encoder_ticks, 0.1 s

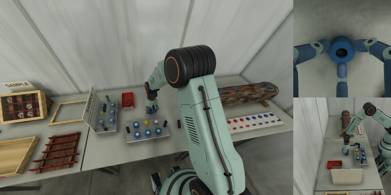R joints -5 36 103 -1 34 -54, 479 45 844, -1 1 -100, 50 86 0, 40, tips 0 -29 145, 24 14 145, -24 14 145. Torso joints 272. Base. Camera 49 190 1519, 63 -17 -75, -25 -97 0
1992,2453,3216,2041,2436,1430,40,0,-29,145,24,14,145,-24,14,145,272,0,0,2048

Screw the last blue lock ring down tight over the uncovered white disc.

1992,2459,3216,2041,2430,1430,49,0,-32,147,28,16,147,-28,16,147,272,0,0,2048
